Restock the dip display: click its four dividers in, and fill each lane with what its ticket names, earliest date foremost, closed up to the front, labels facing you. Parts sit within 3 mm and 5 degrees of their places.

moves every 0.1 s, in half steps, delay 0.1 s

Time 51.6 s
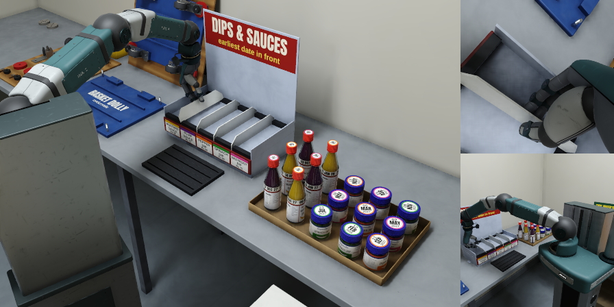C536 R466710626544581461447558562014t515531624i523560625m506560625e419621558

R509498492493496504500i501500500
R509498495493496504500
R507500496495496503500
R505500497497498502500
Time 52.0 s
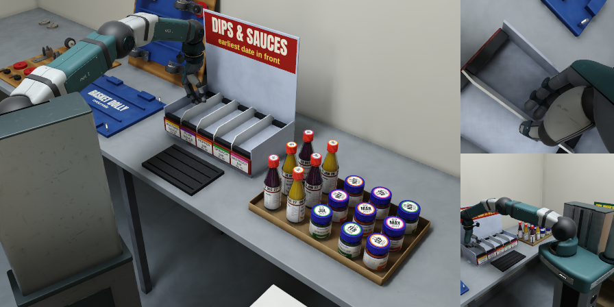C536 R468710625543580459444560557013t515533624i524561626m506560625e420626559

R503500498
hold
hold
hold
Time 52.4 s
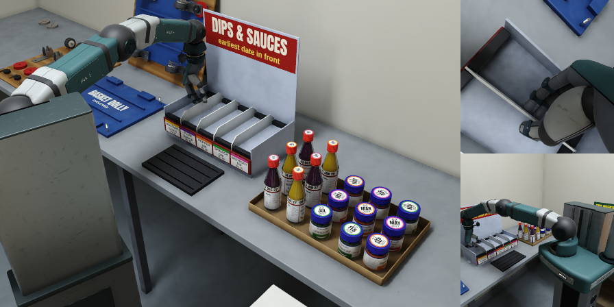C536 R469710624543580458443560556013t515533624i524561626m506560625e421628559

hold
hold
R500484500
R500470500
